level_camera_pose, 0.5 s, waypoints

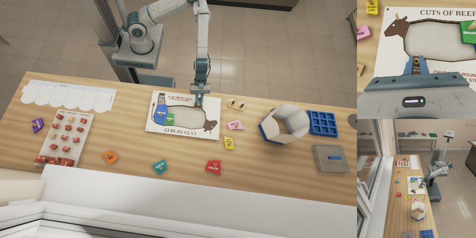R 122 914 430, 1 80 -59, -100 0 -2, 15. Base. Camera 1827, 0 94 34, 100 0 0
R530728358501580441400500498015 B500500500

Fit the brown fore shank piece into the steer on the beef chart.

R530732358502580440400501498000
